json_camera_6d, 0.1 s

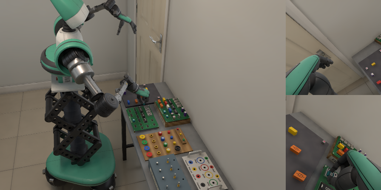R 6 47 1753, 4 79 61, 96 -19 19, 1, tips 15 34 124, 16 57 126, 7 44 63, -10 41 56, -22 41 51. L -112 -425 1816, -3 81 59, -96 14 -23, 96, tips 15 12 123, 21 -106 124, 4 -106 125, -13 -107 122, -28 -104 102. Base. Camera 1119, 2 -81 -59
{"right": {"position": [0.006, 0.047, 1.753], "rotation": [-0.268, -0.578, 0.771, 0.963, -0.194, 0.189], "gripper": 0.001, "thumb": [0.015, 0.034, 0.124], "index": [0.016, 0.057, 0.126], "middle": [0.007, 0.044, 0.063], "ring": [-0.010, 0.041, 0.056], "little": [-0.022, 0.041, 0.051]}, "left": {"position": [-0.112, -0.425, 1.816], "rotation": [0.268, 0.573, -0.775, -0.963, 0.138, -0.231], "gripper": 0.096, "thumb": [0.015, 0.012, 0.123], "index": [0.021, -0.106, 0.124], "middle": [0.004, -0.106, 0.125], "ring": [-0.013, -0.107, 0.122], "little": [-0.028, -0.104, 0.102]}, "base": [0.000, 0.000, 0.000]}

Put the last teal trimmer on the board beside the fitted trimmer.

{"right": {"position": [-0.008, 0.079, 1.710], "rotation": [-0.268, -0.577, 0.771, 0.963, -0.190, 0.192], "gripper": 0.000, "thumb": [0.016, 0.045, 0.121], "index": [0.018, 0.046, 0.122], "middle": [0.007, 0.044, 0.063], "ring": [-0.010, 0.042, 0.056], "little": [-0.021, 0.041, 0.052]}, "left": {"position": [-0.112, -0.425, 1.816], "rotation": [0.268, 0.573, -0.774, -0.963, 0.139, -0.231], "gripper": 0.096, "thumb": [0.015, 0.012, 0.123], "index": [0.021, -0.106, 0.124], "middle": [0.004, -0.106, 0.125], "ring": [-0.013, -0.107, 0.122], "little": [-0.028, -0.104, 0.102]}, "base": [0.000, 0.000, 0.000]}
